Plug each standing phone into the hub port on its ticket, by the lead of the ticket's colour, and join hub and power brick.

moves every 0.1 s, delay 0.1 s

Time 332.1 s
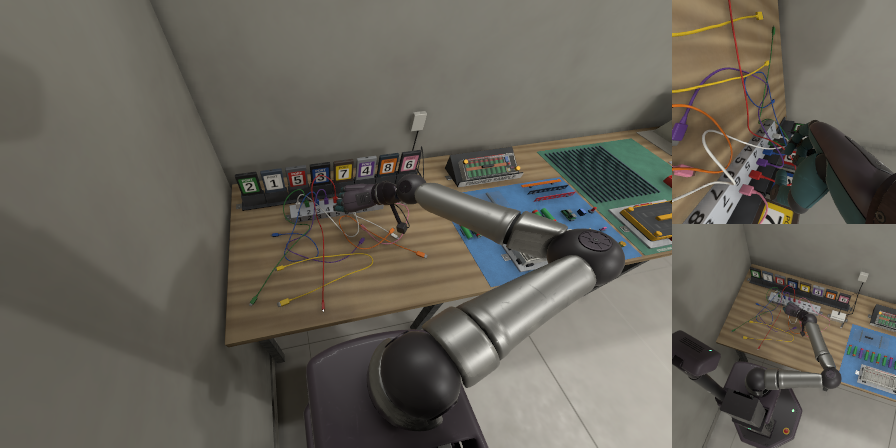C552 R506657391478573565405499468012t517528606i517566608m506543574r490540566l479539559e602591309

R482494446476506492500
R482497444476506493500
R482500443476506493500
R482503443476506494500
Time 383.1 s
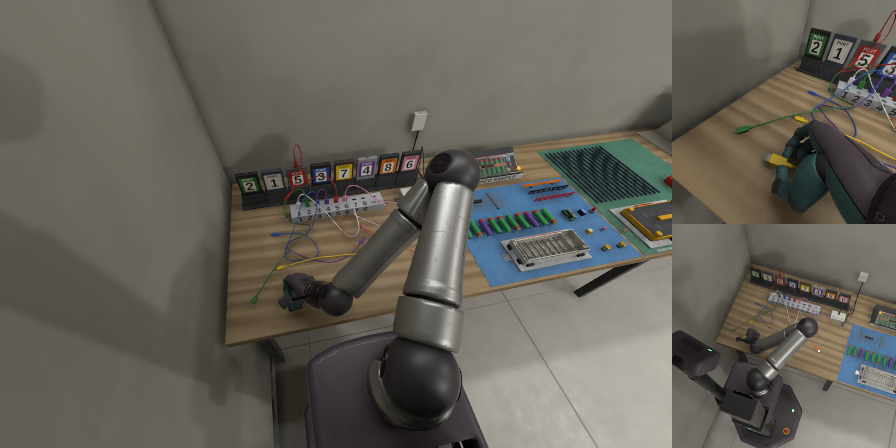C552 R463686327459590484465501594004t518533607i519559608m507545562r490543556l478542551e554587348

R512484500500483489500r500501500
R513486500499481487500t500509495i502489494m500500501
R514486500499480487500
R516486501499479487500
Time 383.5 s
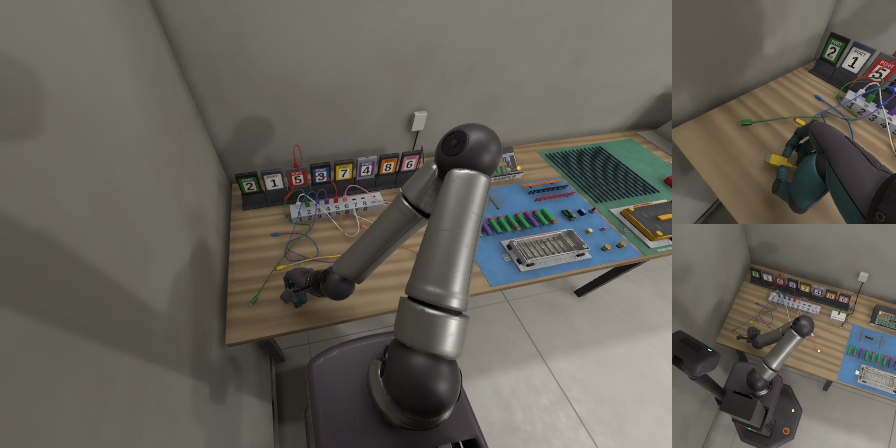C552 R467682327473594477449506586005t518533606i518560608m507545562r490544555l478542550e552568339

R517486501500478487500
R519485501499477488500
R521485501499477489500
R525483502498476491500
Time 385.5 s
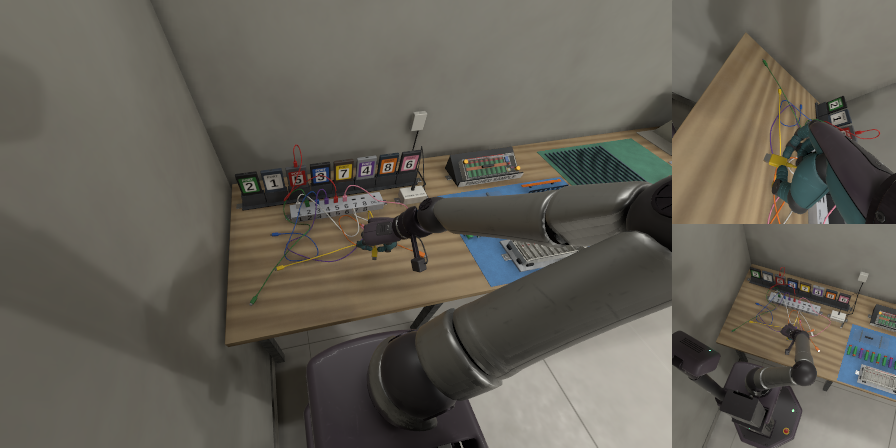C552 R527659356505596528401500515005t518533606i518560608m507546562r490543556l478542550e583548285

R519494544525498503500
R514496546526498502500
R509498547526497502500
R503500548526496501500
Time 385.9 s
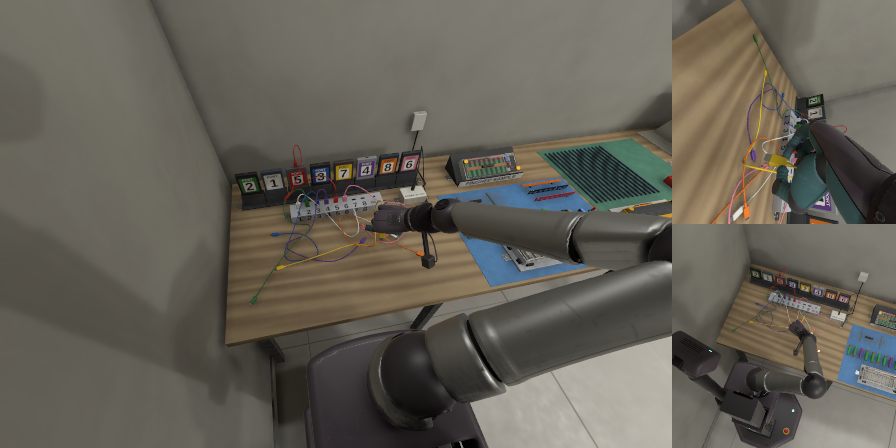C552 R532657369501586550401495512005t518533606i518560608m507546562r490543556l478542550e593558282

R498503549525495501500
R491506552524493500500
R485509554523491499500
R479513555522489498500
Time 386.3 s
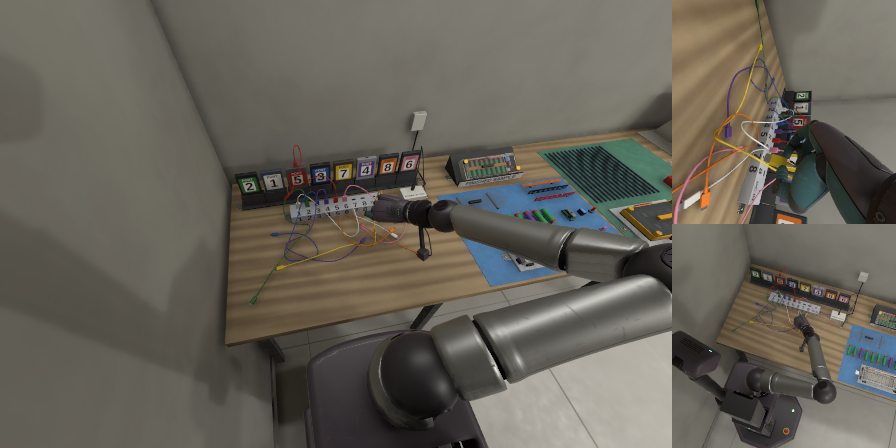C552 R532657386497570571400492504005t518533606i518560608m507546562r490543556l478542550e605577287

R474515556521487497500t500511494i503488493
R471518554519486496500e498565546
R470519552517486496500t500513493i502486491l501499501e490559547
R472521547513488497500t500509496i500490494e485553544
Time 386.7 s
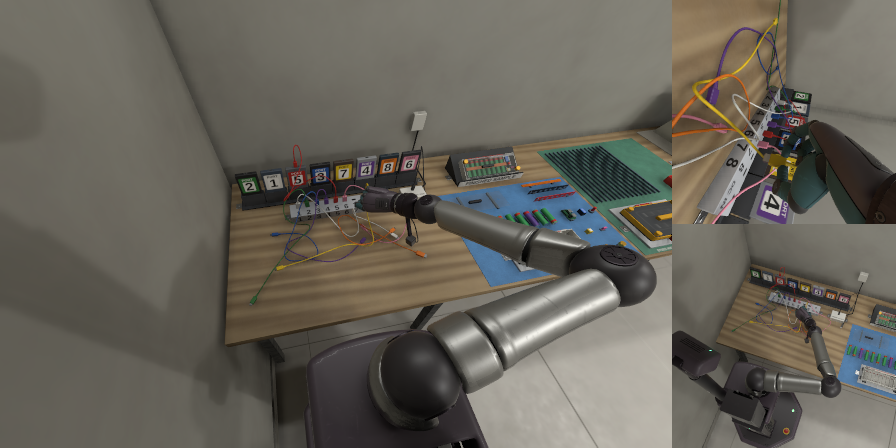C552 R524662404488553584401496489004t518533606i521559608m507546562r490543556l478542550e608598300

R476521541509491498500t500509495i498490494e485549537
R481521532506494499500t501510494i497489493
R487519524t501509495i499490494
R491515517
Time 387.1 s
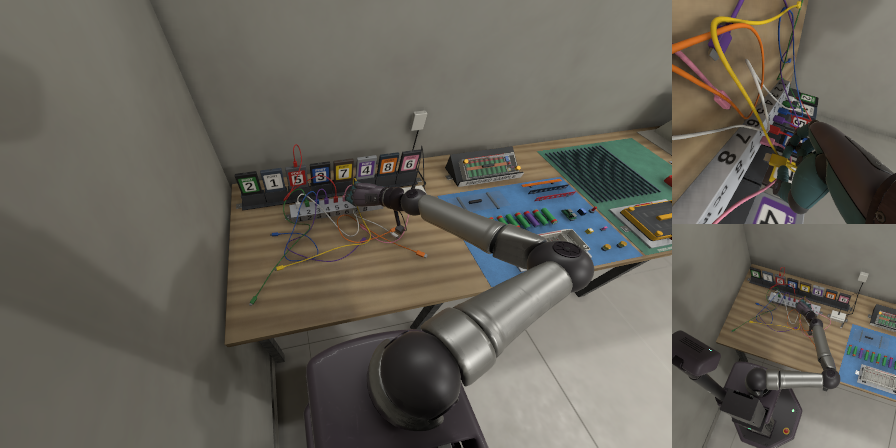C552 R517668417481545587402500479005t517533606i518560608m507546562r490543556l478541551e604613312

R494510511t501510495i502488494
R496505506
hold
hold
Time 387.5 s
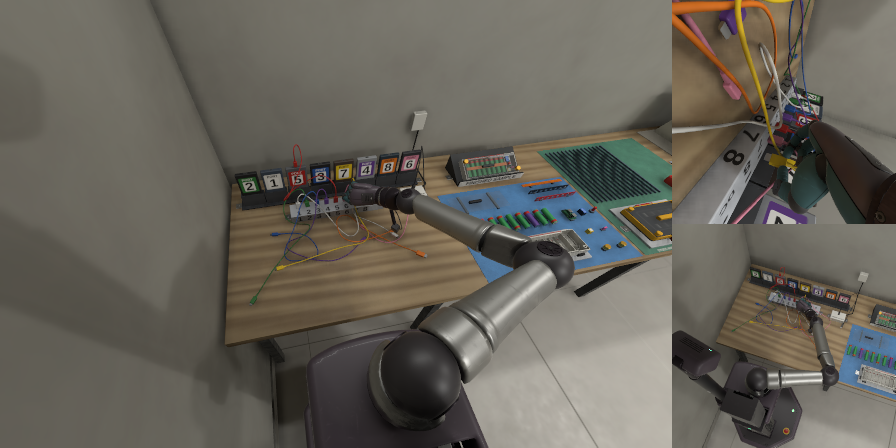C552 R515671421480544588402501478005t517533606i518560609m507546562r490543556l478541551e602619316

hold
hold
hold
R500501498501499502500
R501502498503498504500
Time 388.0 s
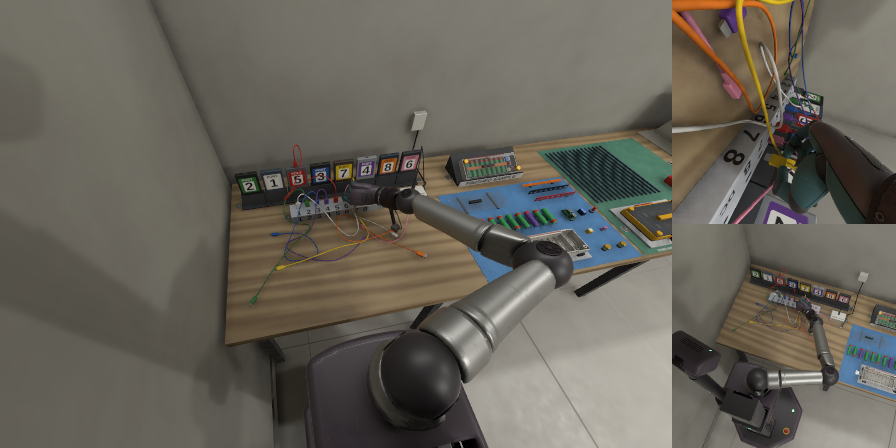C552 R515671421480544588402501478005t517533606i518560609m507546562r490543556l478541551e602619316

R502503497505497507500e503544485
R503503497506497508500
R503504498505498507500
R502505498e498534488
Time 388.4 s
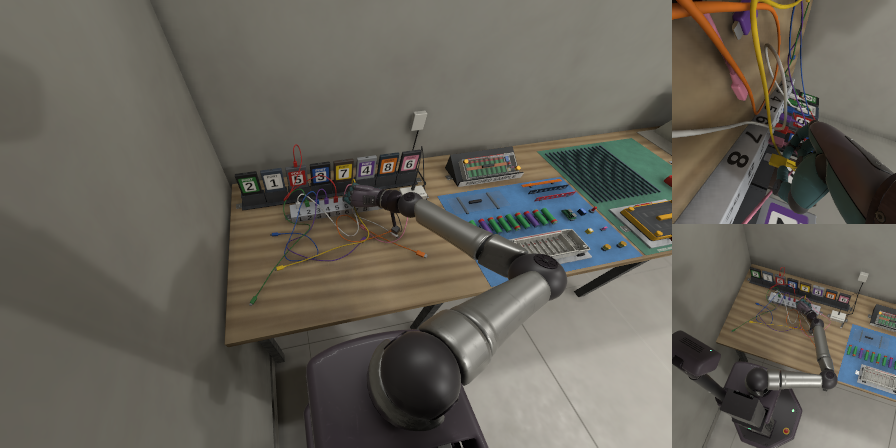C552 R515672421476540589403496475005t517533606i518560609m507546562r490543556l478541551e602629313

R500505499502499502500e497524493
R499504499e497517496
hold
hold
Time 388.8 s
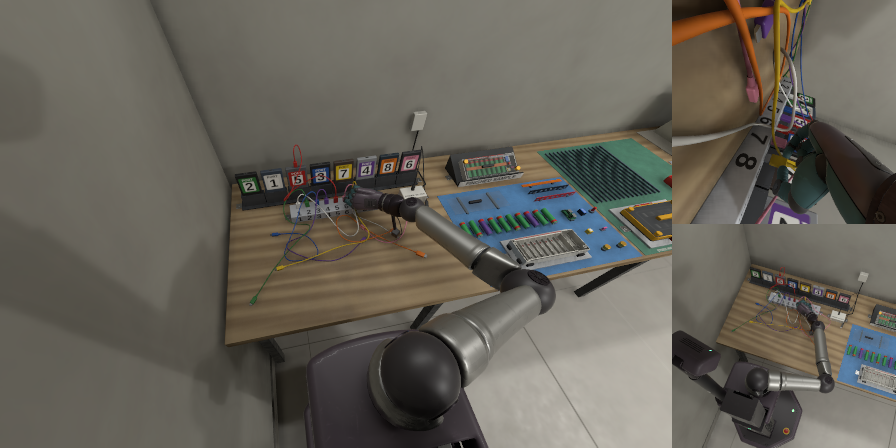C552 R515674421473536589404493474005t517533606i518560609m507546562r490543556l478541551e602639310

Rt502513493i503486492
Rt502516492i503484490
Rt503518490i504482488
Rt503520489i503480487
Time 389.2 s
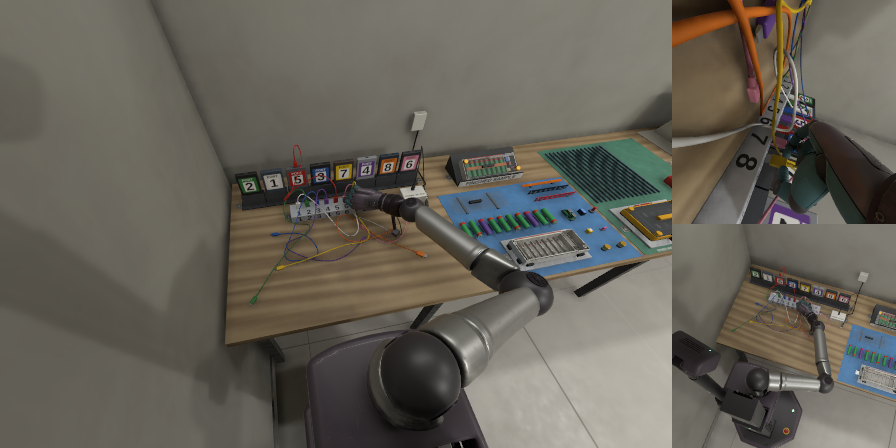C552 R515674421473536589404493474004t517533606i519560609m507546562r490543556l478541551e601639310

Rt503521487i503478485
Rt504522486i505477484
hold
R500500499t504523486
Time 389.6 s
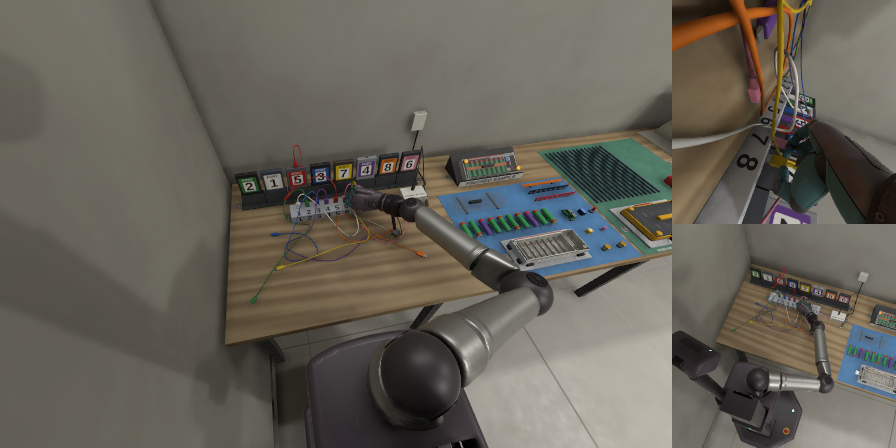C552 R515674421473536589404493474004t516533606i518560609m507546562r490543556l478541551e601639310

hold
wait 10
R499500499
R498500499
R497501500
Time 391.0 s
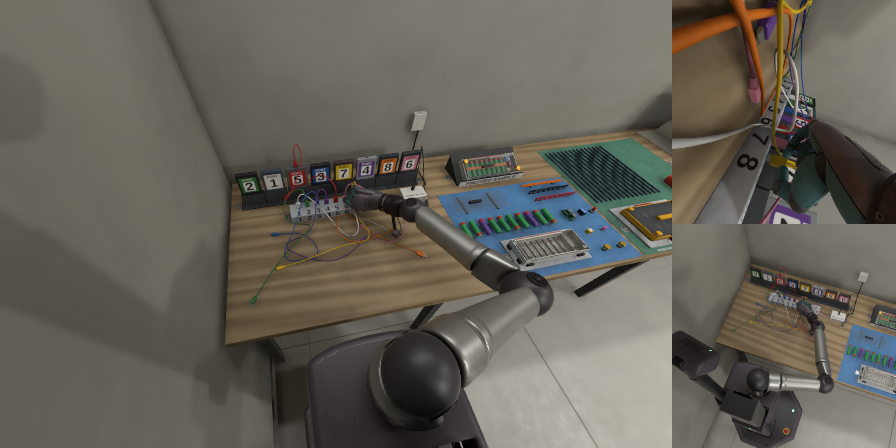C552 R515674421473536589404493474004t517533607i518560609m507546562r490543556l478541551e602639309

R496501502
R496500503
R496500503
R498500502
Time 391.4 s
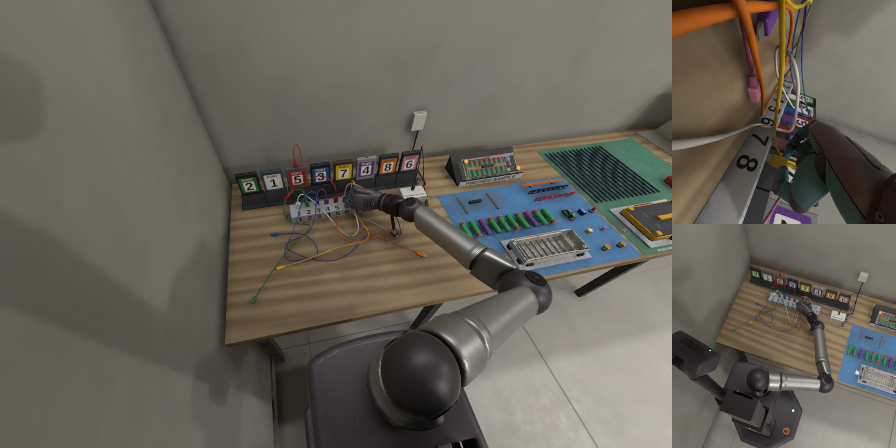C552 R515674421473536589404493474004t516533607i518560609m507546562r490543556l478541551e601639310

R499500500
R501501499
R501501498
R501501498
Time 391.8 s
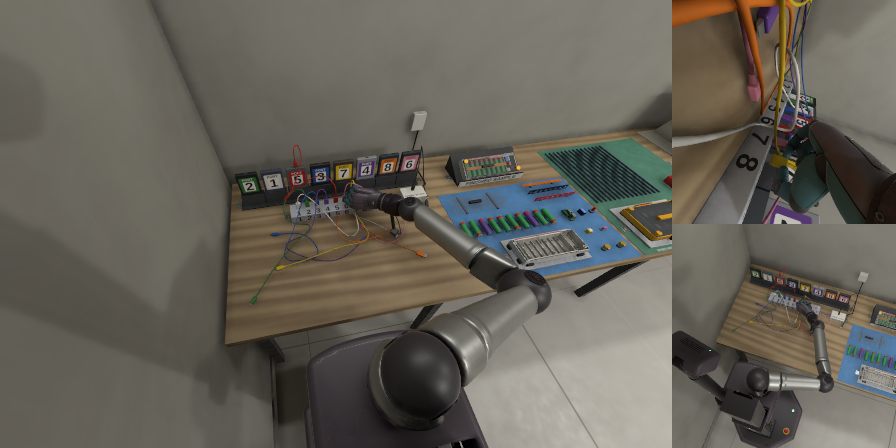C552 R515674422473536589404493474004t516533607i518560609m507546562r490543556l478541551e601639311

hold
hold
hold
hold
hold
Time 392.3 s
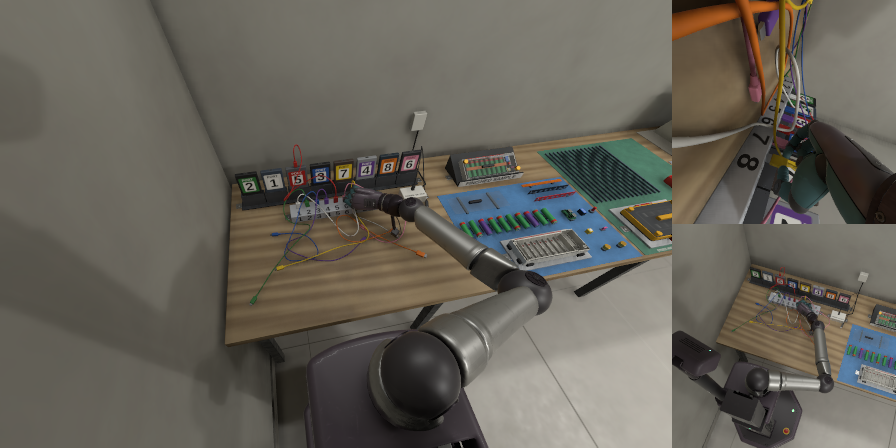C552 R515674421473536589404493474004t516533607i518560609m507546562r490543556l478541551e601640310

hold
hold
hold
hold
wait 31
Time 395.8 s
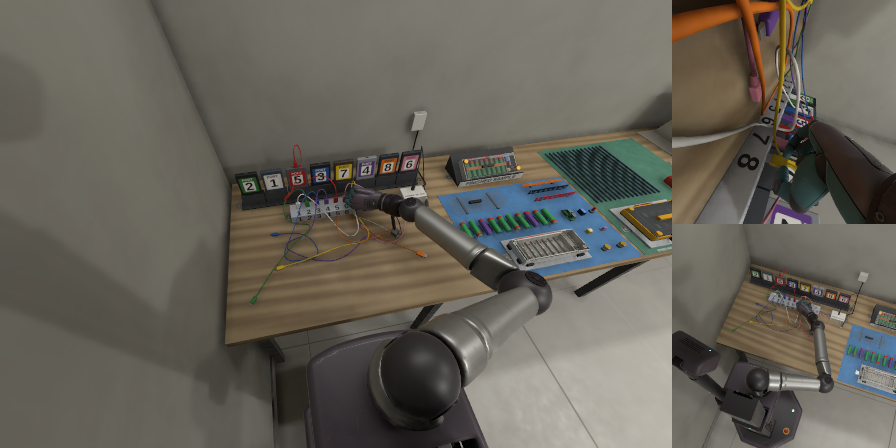C552 R515674421473536589404493474004t516533607i518560609m507546562r490543556l478541551e601640310

hold
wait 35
R499501499499497501500
R500501500498494501500
R500502500497493502500
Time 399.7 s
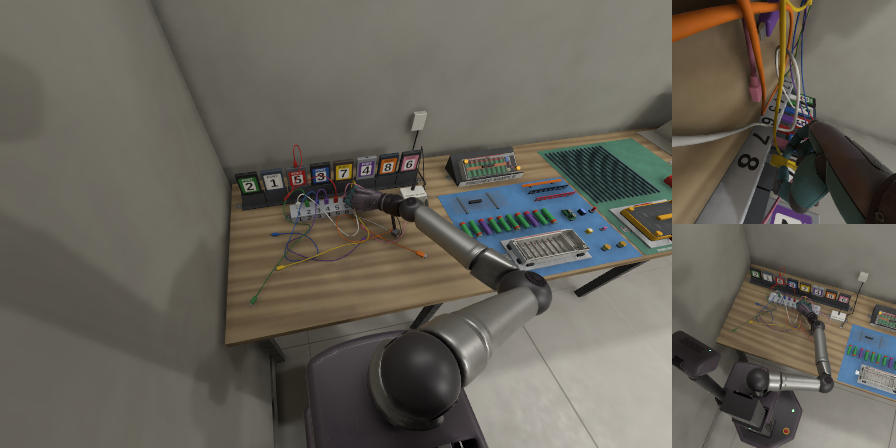C552 R515674421471536588404492472004t516533607i518560609m507546562r490543556l478541551e601640310

hold
R499502500498502501500
R499502499499508501500
R499503499499512500500
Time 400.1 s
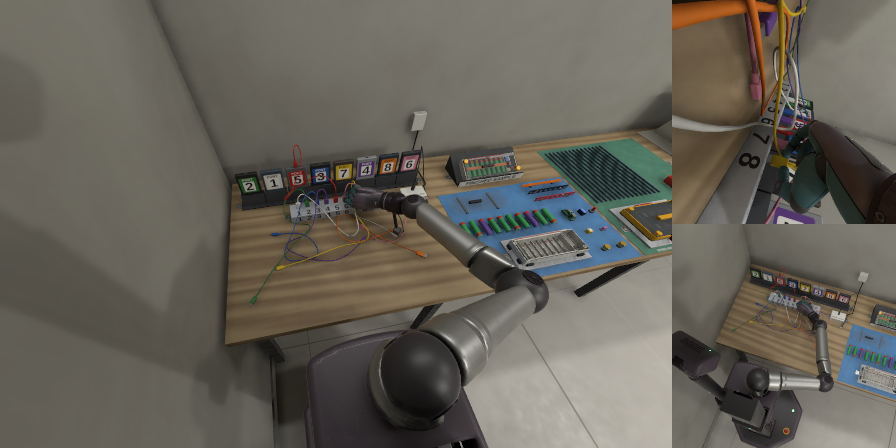C552 R515674421468538587405490470004t515534607i518560609m507546562r490543556l478541551e600640311

R499503499500511500500
R500503499500505500500
R500503500500498500500
R500504500500495500500
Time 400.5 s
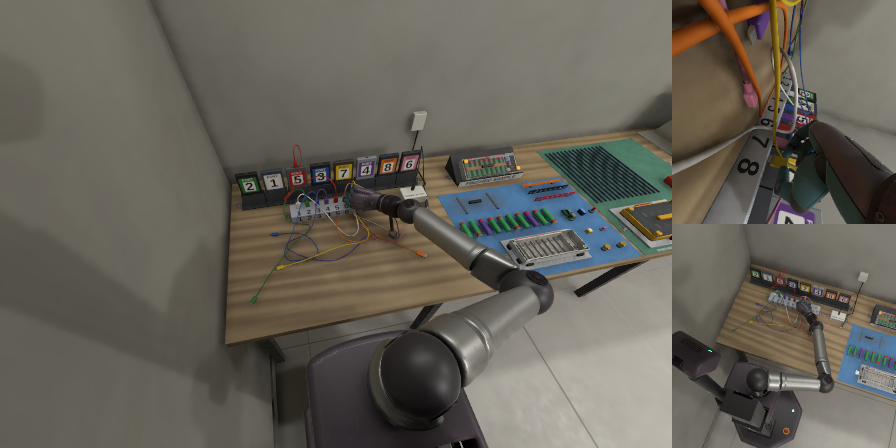C552 R515675421477538589403490479004t515534607i518560609m507546562r490543556l478541551e601639310

R500504500500495500500
R500504500
hold
hold
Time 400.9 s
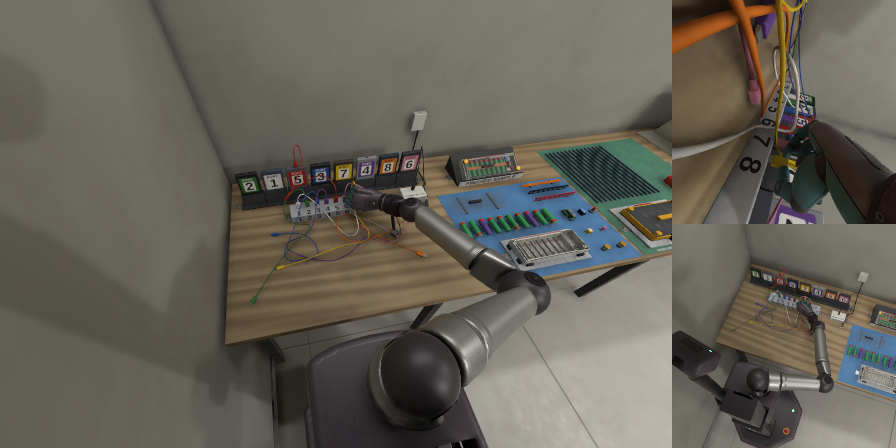C552 R515675422472538588404490474004t515534607i518560609m507546562r490543556l478541551e601640310

hold
hold
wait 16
R500504500499500501500
R500505501498499502500
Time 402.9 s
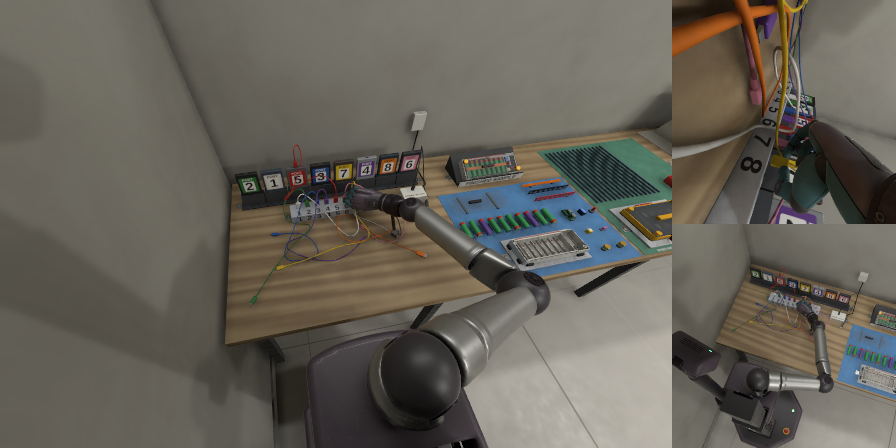C552 R515675421472538588404490474004t515534607i518560609m507546562r490543556l478541551e601640310

R500508501497499502500
R500509501
R500511500498500501500
R500509500
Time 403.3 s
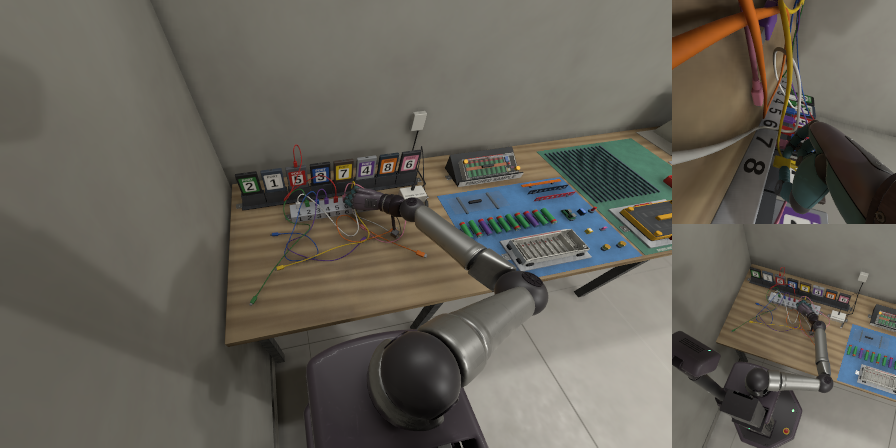C552 R515676422470540587404487473004t514534606i518560609m507546562r490543556l478541551e600641311

hold
R500506501
hold
hold
R500504501
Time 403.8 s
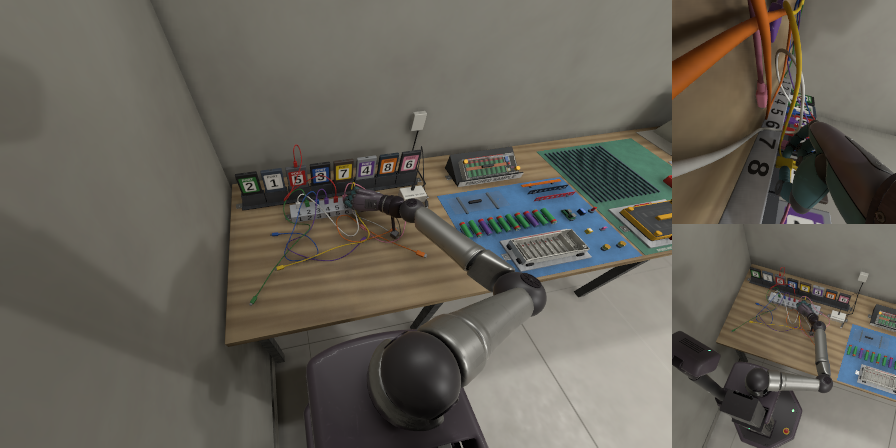C552 R515677422470540587405486474004t514534606i518560609m507546562r490543556l478541551e600642311

R499502501
R499501500
R498500500
R497499500
hold
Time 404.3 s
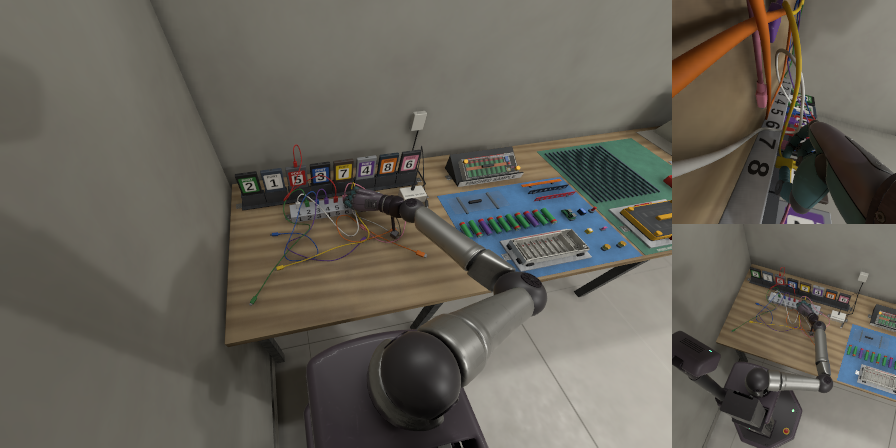C552 R515677421470540587404486474004t515534606i518560609m507546562r490543556l478541551e600642311

hold
R497500500
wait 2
R498499500t505521488i505479485m500499501r500500501
Rt504511494i502489492m500499505r500499504l500499501
R499499500t503499500i500501497m500497508r500498508l501498505
R500499500t503494502i500506499m500500506r500499506l501498508
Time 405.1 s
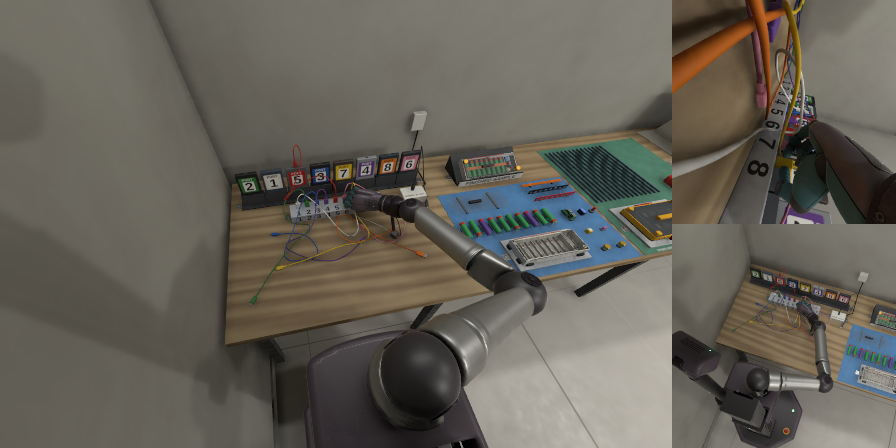C552 R515677421470540587404486474004t515533606i518560609m507544565r490542558l478541552e600642311

R499498499500499498500t503493502i500507499m499500506
R499495500501497497500i499506500m499500505r500500502
R498491500501495495500t500499499i499504500m500500504
R497489501501493493500r500500502
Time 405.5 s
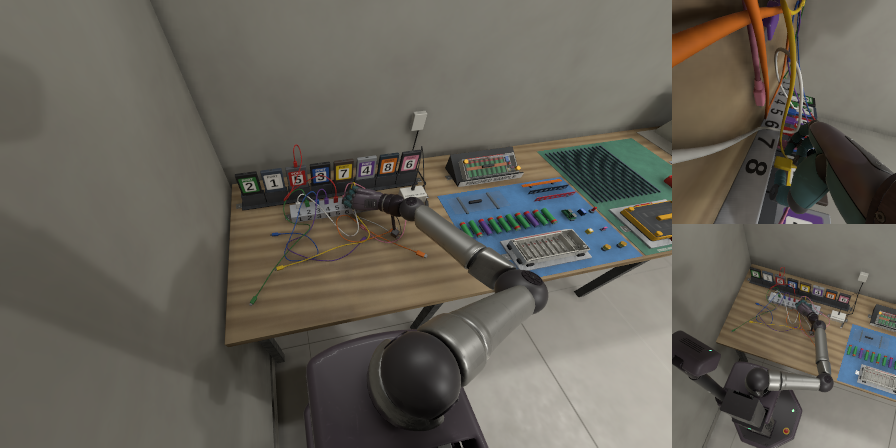C552 R515677421470541586405488472013t518527608i518566607m506543573r490541564l479539559e600641311

R497488502501492492500r500499501
R496487502501492492500t500501499r500499501
R496489502501493493500i500500501
R497491501501494494500
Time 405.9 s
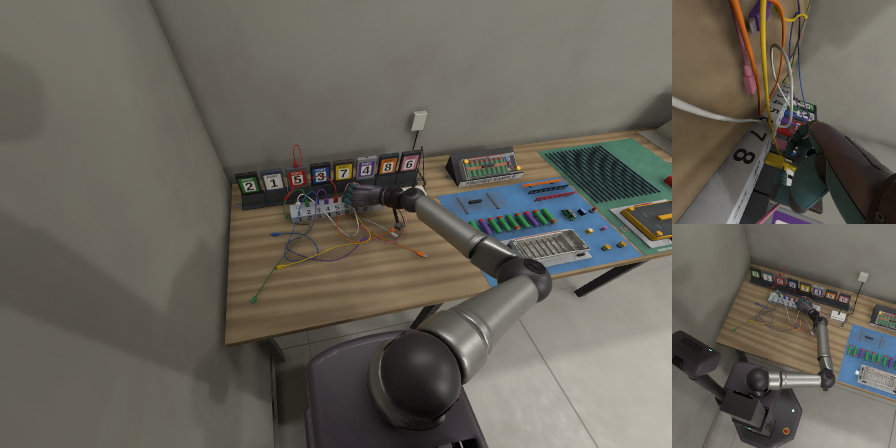C552 R514673422466542584407496464013t518528606i517568607m506544574r490540566l479539559e600634315

R498494500i500498500
hold
hold
hold
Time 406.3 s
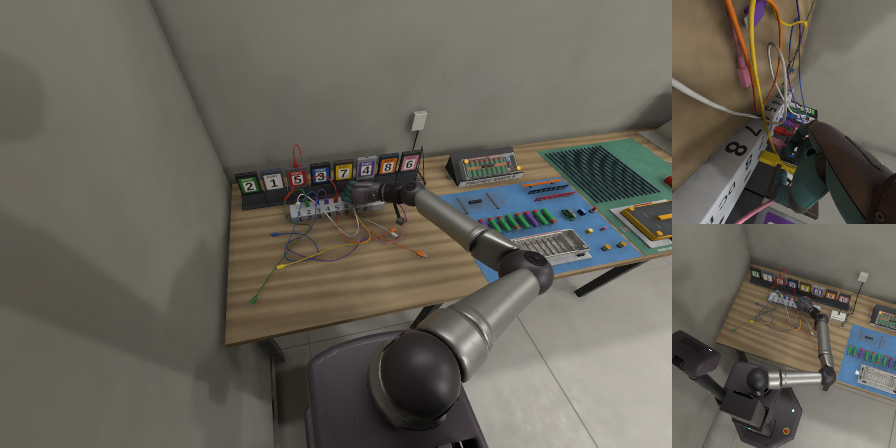C552 R513671422464543583408500460012t518528606i517566608m506544574r490540566l479539559e599630317

hold
hold
R501499499t500504500i501495500
R503499499
R503500499i501495500
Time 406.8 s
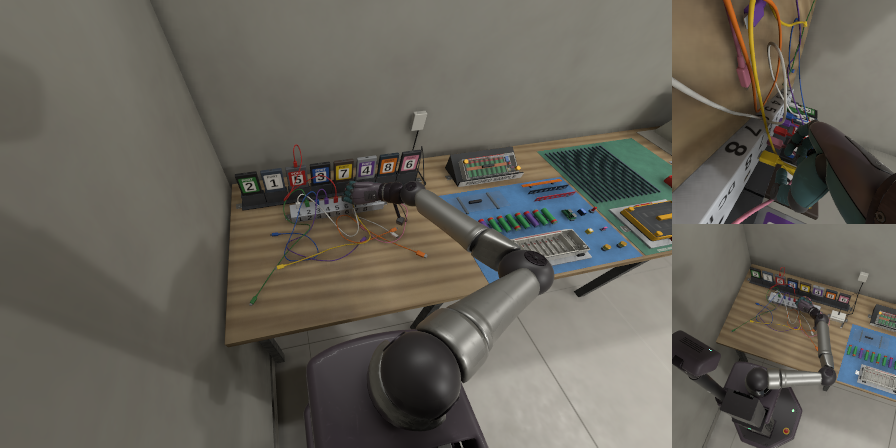C552 R513671422464543583408500460009t518530606i518563608m506544574r490540566l479539559e599630317

R502501499t500502500i500495500
Rt500502500i500495500
Rt500502500i500497500
Rt500503500
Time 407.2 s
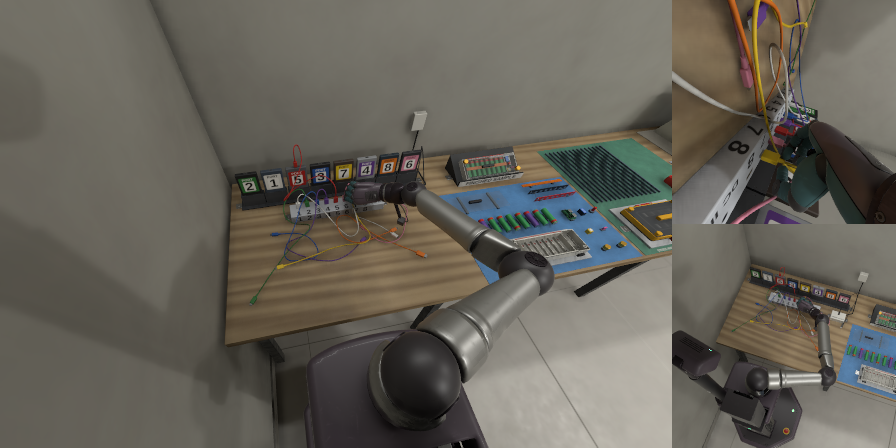C552 R514672422464543583408500460002t518534606i518557608m506544574r490540566l479539559e600630317

R499500499t500503500
Rt500500499i500498499
Rt500502498i501496498m500500498r500500499l500500499
Rt500500499i500499500m499500500r499500500l500500501
Rt500503499i500497499m500500499r500500499l500500499
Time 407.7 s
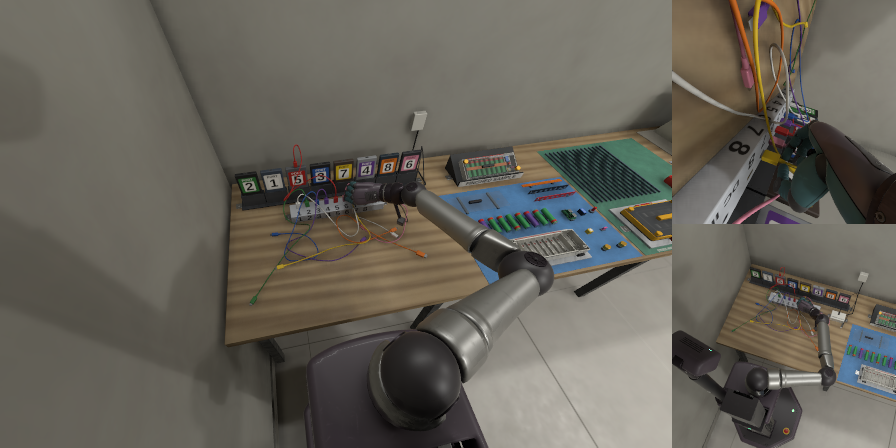C552 R514672422464543583408500460000t518536605i519555607m506544574r490540566l479539559e600630317

Rt500499501i500501501m500500501r500500501l500500501
R500502499t500501501i500502501
R500505499
R500508499t500501501
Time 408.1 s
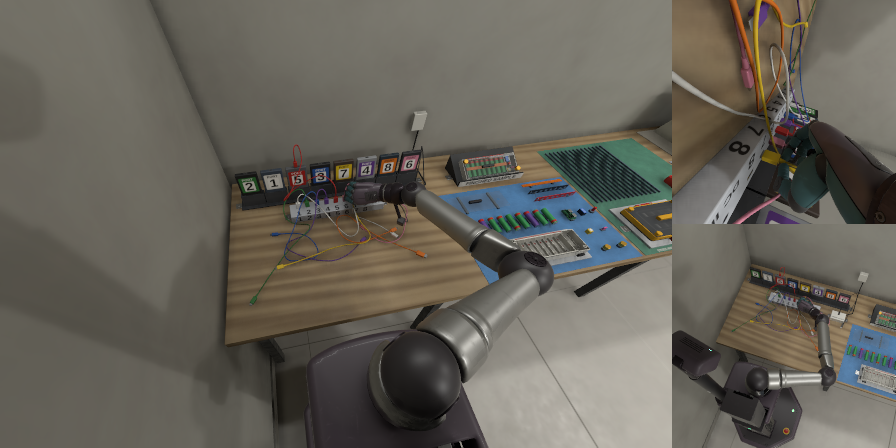C552 R514672422464543583408500460000t517536606i519556608m506544574r490540566l479539560e599631317

R500509499
R500509499
Ri500499500
hold
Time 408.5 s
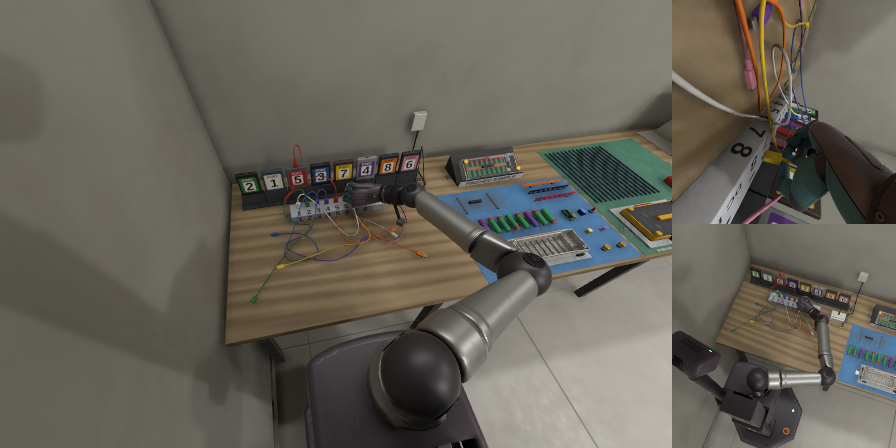C552 R514673423464543583408500460000t517538606i518558608m506544574r490540566l479539560e599631317

hold
Rt501500501
Ri500498499
Rt502499500
